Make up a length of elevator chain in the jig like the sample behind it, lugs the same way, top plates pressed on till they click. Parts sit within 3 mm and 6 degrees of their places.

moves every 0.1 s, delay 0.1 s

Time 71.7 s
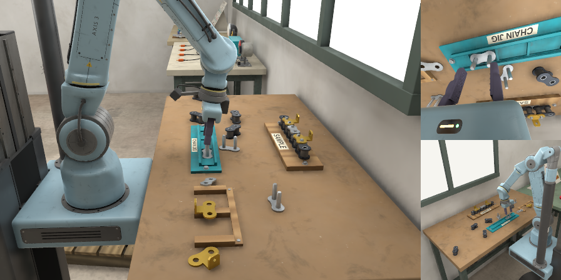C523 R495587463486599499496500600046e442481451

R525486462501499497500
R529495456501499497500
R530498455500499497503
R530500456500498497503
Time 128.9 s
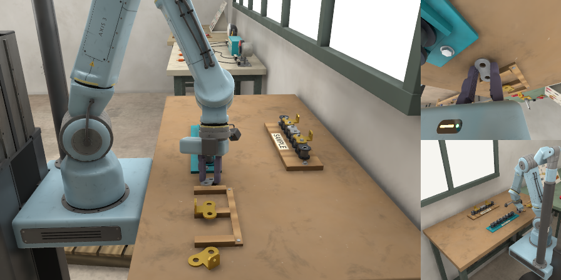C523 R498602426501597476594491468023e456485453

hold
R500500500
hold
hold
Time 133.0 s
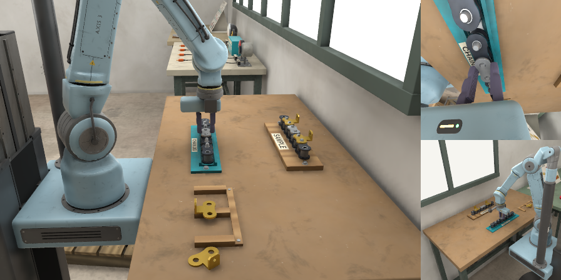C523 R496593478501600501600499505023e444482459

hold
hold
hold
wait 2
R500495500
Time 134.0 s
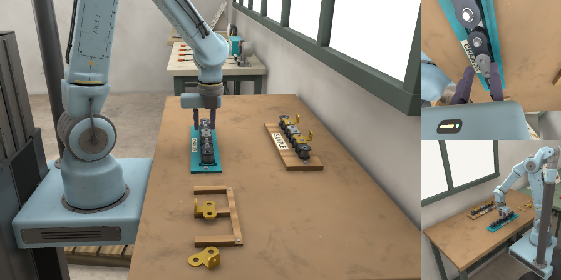C523 R495590478500600501600500505031e441481457

R490501494
R493504496
R496507498
R499508500
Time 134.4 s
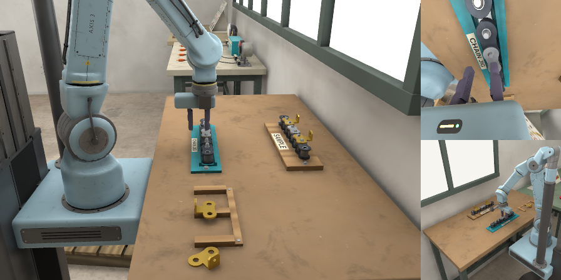C523 R492591476500600500600500505031e440481457

R500508500
R500507500
R500508500
R500511500
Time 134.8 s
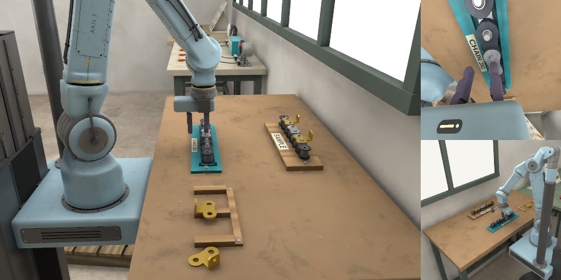C523 R492593476501600500600499504031e441481457

R500512500
R500513500
R500513500
R500514500
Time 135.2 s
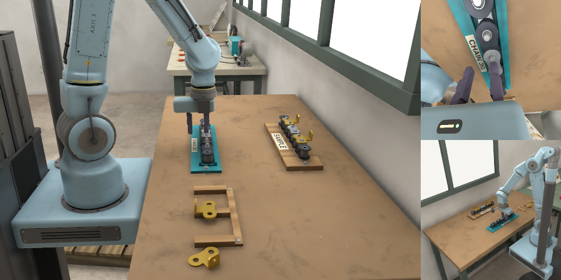C523 R492593476501600500600499504031e441481457

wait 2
R500504500
R500494498
R501480490500502501500
R501471478500506501500
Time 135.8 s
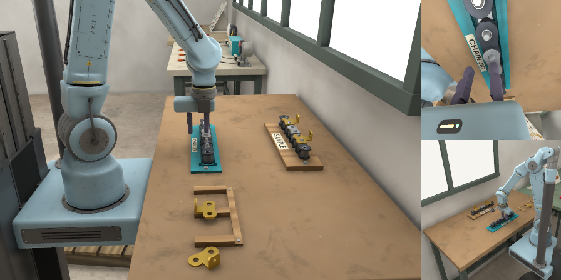C523 R492591475500600500600500504031e438481455

R502477463500509500500
R503489452500511500497
R503497446500513500500
R503500444500513500497
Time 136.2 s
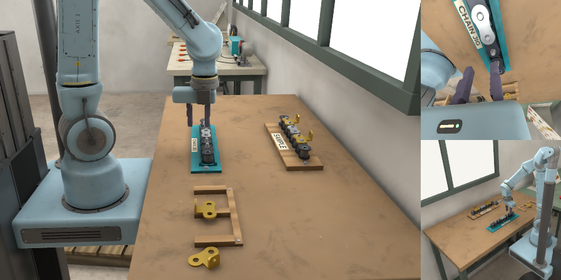C523 R493583458500600501599500490028e431479448

R503502446499513500500
R504502446499513500500
R504502445499513500500
R503501446500513500496
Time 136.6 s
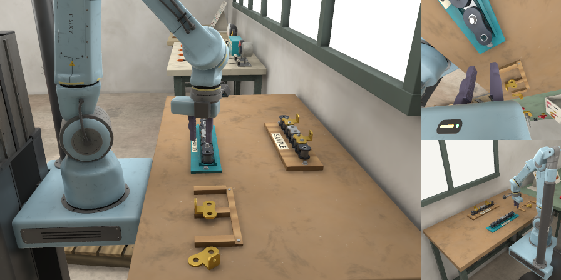C523 R494583434500600500596500471026e434480446

R504501445500513500500
R504502444499513500500
R503502444499513500500
R503502445499513500497
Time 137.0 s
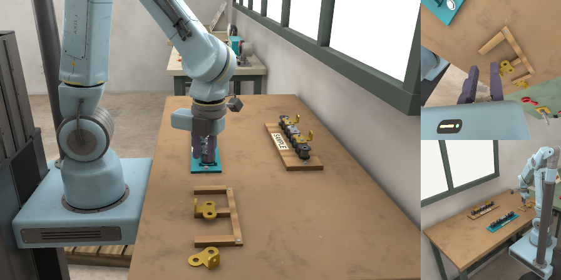C523 R495584410500600500588500452022e444481443

R504502445500513500500
R504502446500513500500
R503501446499513500500
R503502447499512500496
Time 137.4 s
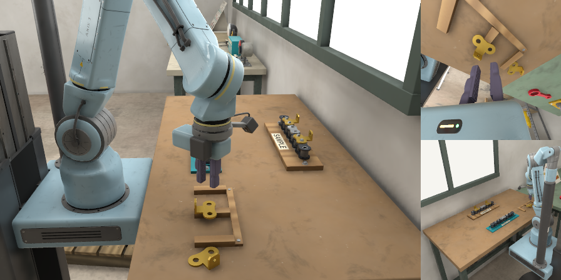C523 R497584386500600501577501436019e458486436

R503505448500512500500
R503510451500511500500
R502516463499509500500
R501520476499506499500
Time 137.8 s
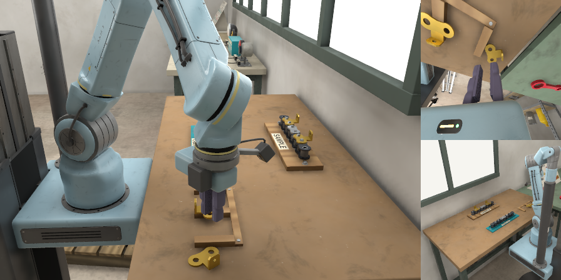C523 R498587364499600500565501424015e470493425

R501517489
R500511497500501500497
R500506501
R500504501
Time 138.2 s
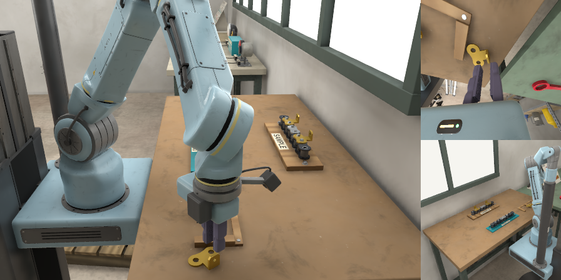C523 R498594360500600500562500421012e473496422

hold
hold
hold
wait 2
R499506500
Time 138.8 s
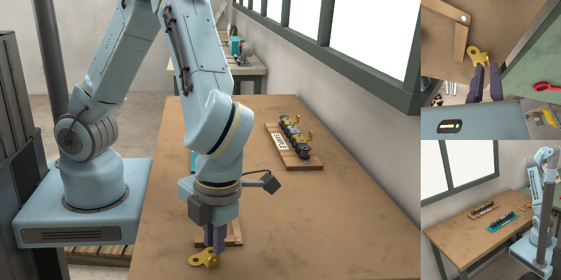C523 R498594360500600500562500421012e473496422

R499511500
R499515500
R499515500
R499512500
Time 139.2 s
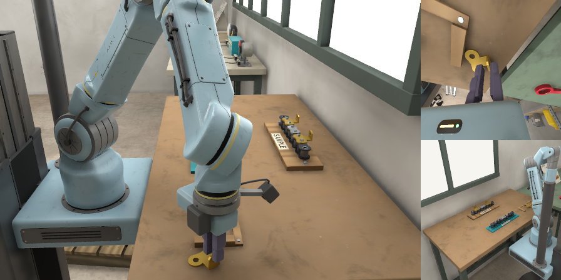C523 R498600360500600500562500421012e475498420

R499507500
R499503501
R499501502
hold
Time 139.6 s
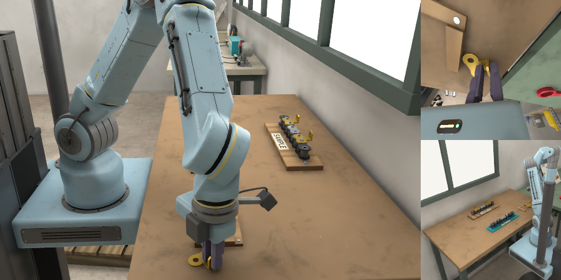C523 R497602361500600500562500421012e476499419

hold
R501500500500500500488
hold
R500500500
hold
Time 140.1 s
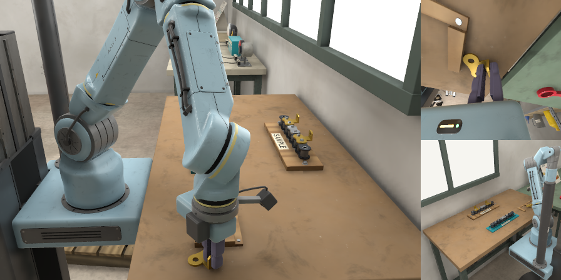C523 R497602361500600500562500421004e476499420

hold
hold
hold
hold
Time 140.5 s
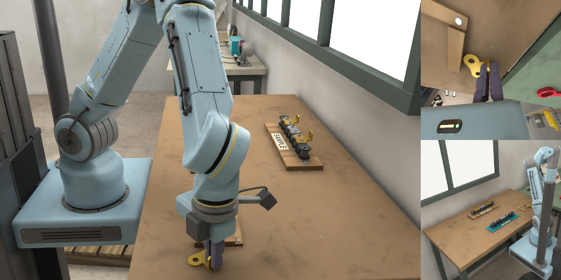C523 R497602361500600500562500421003e476499419

R500492501
R500483504500499500500
R500477516500496500500
R501477529500492500500
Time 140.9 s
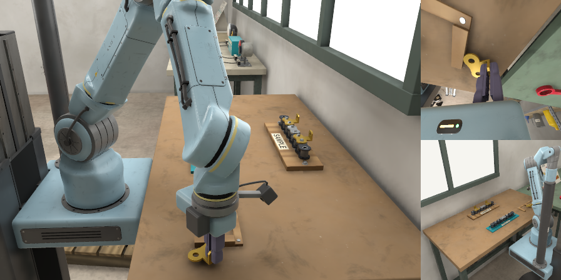C523 R497597362500600500563500422003e472495423

R502481541500489500500
R502487548500487500500
R502491550500486501500
R502492551500485501500
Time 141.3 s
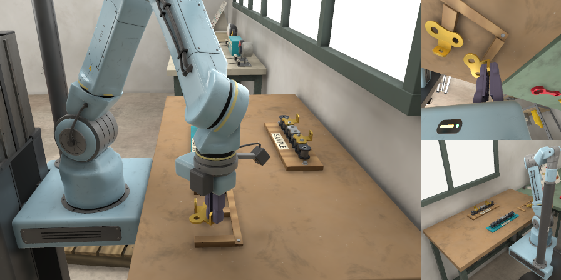C523 R498590381500600499575499434003e462488436

R502493552500486500500
R501493551500486500500
R502493550501486500500
R502493551501486500500
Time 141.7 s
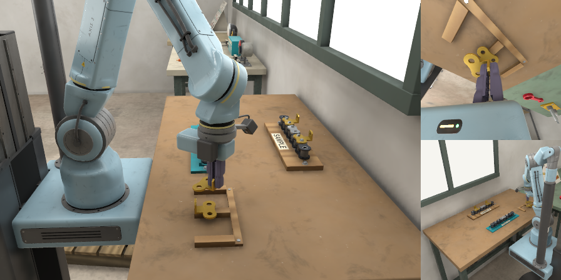C523 R499587403500600499588500452003e450483444

R502493552500486501500
R502493552500486501500
R502493551500486500500
R501493551501486500500
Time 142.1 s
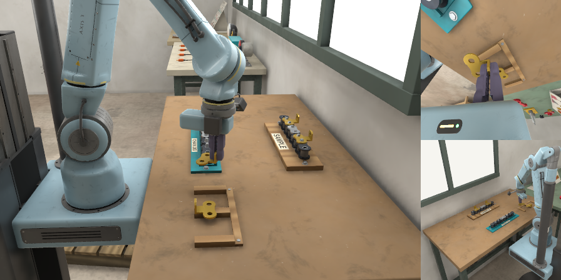C523 R500584425499600499596500471003e440481448

R502493552501485500500
R502495550500485500500
R502498548500487500500
R502502545500488501500
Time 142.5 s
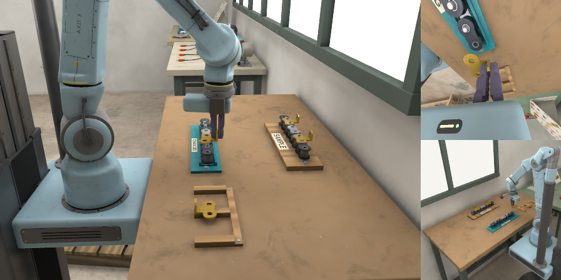C523 R500581448500600499600500493003e437480450

R502510534501491501500
R501516521501494500500
R500515509
R500510503
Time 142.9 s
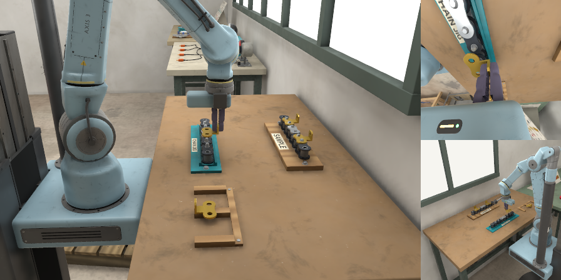C523 R501586461499600499600501505003e442481454

R499506500500500500500
hold
R500502500
hold
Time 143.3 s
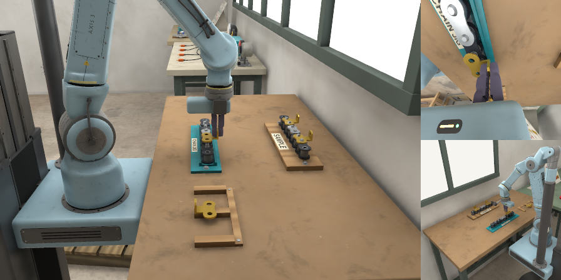C523 R501589461499600499600501505003e443481455

hold
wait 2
R500500500
R500502499500500499500
R500504499
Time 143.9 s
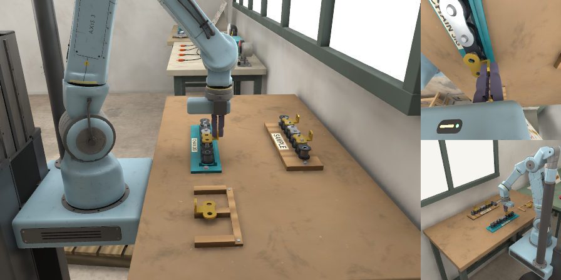C523 R501589461500600499600500505003e443481455

R500505500
R500505500500501500500
R500505500
R500504500
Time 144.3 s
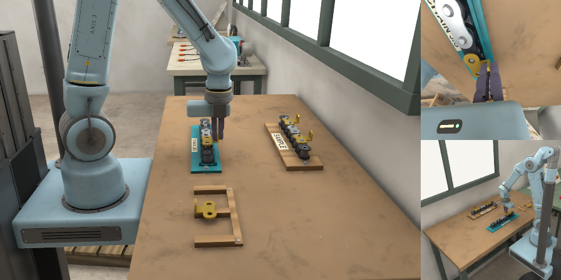C523 R501591461500600499600500504003e445482455

hold
hold
hold
R500502500
R500504500
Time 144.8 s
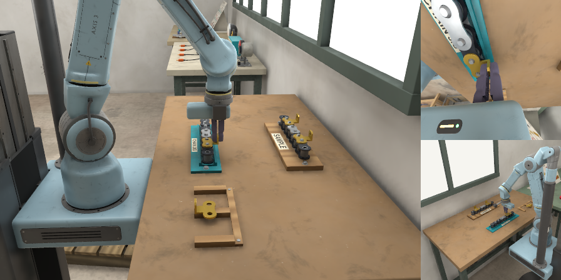C523 R501592461500600499600500504003e445482456

R500506500
R500508500
R500510500
R499511500
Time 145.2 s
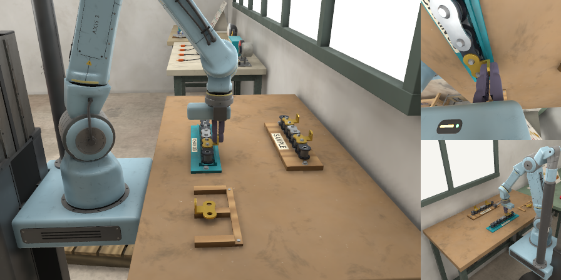C523 R501592461500600499600500504003e446482456

R499512500
R499513500
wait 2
R499509500
R499506500
R499502500
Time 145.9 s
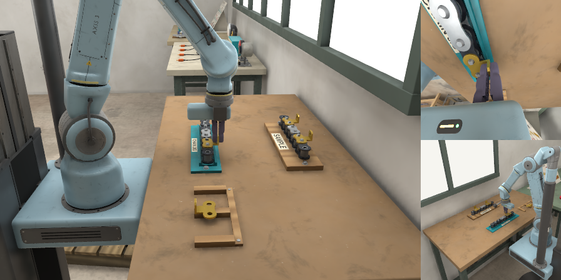C523 R501592461500600499600500504003e446482456

R499500500500500499510
R500500500500500500507
R501500500
hold
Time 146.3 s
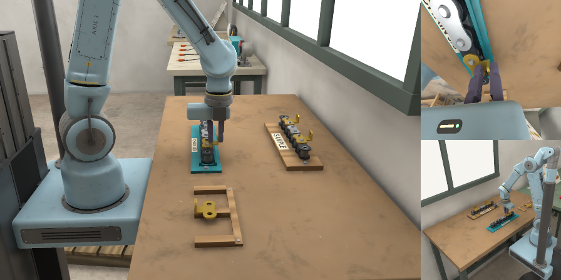C523 R501592461500600499600500504013e446482456

hold
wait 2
R500491500
R500481499
R498473490
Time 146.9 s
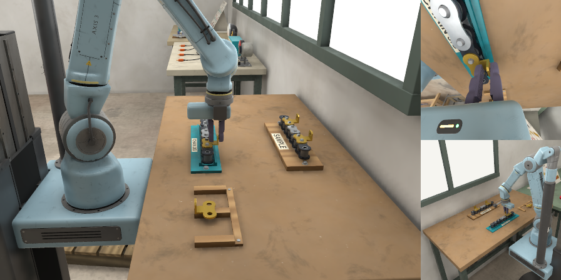C523 R501590461500600499600500504013e443481454

R497470480
R494479465
R493491453
R491499448
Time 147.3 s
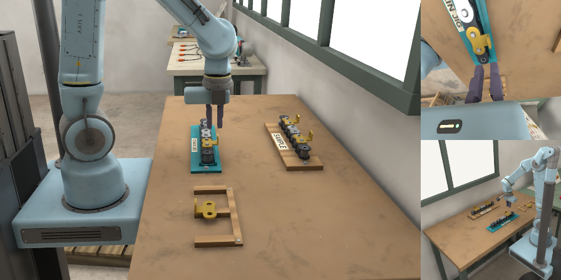C523 R499580449500600499600500504013e434480448

R490502448500500500500
R491503447
R491504446500500500500
R491504447
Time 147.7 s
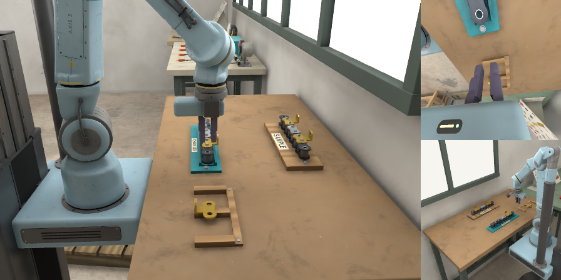C523 R495580426500600500600500505013e434480445

R491504447
R492507450
R493511454
R494517465500500501500
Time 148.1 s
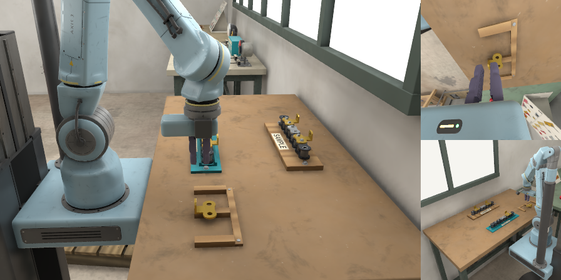C523 R491583404500600500600500505013e442481442

R496520478
R498517490
R499511497
R500506500
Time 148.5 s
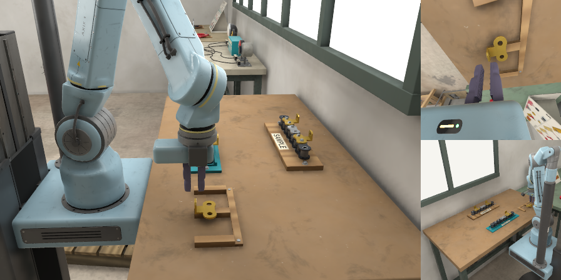C523 R490590395500600500600500505013e451483440

R501504501
hold
R500501500
hold
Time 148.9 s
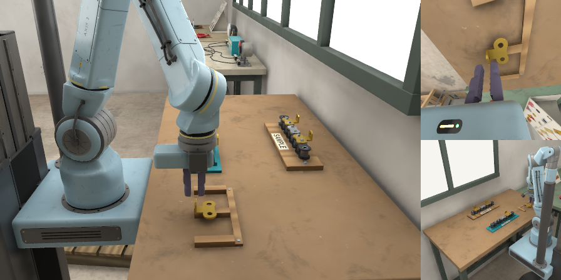C523 R490591395500600500600500505013e452484440

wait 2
R500505500
R499511500
R499515500e514505499
R499515500
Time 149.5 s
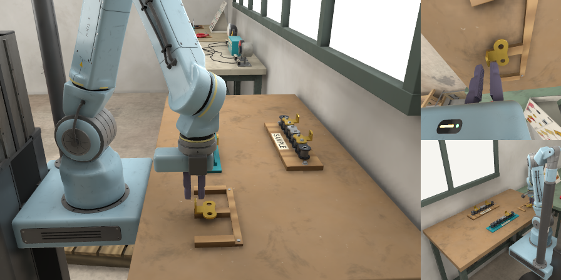C523 R490595396500600500600500505013e455485439

R500512500
R499508500
hold
R498501500
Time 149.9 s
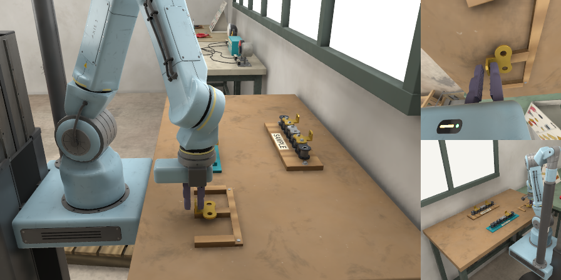C523 R489599396500600500600500505013e458486438

hold
R500500500500500500487
hold
hold
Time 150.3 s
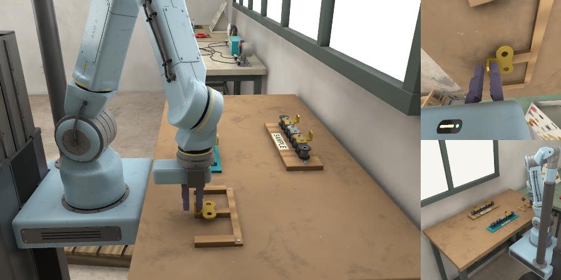C523 R489599396500600500600500505008e458486438

hold
hold
hold
hold
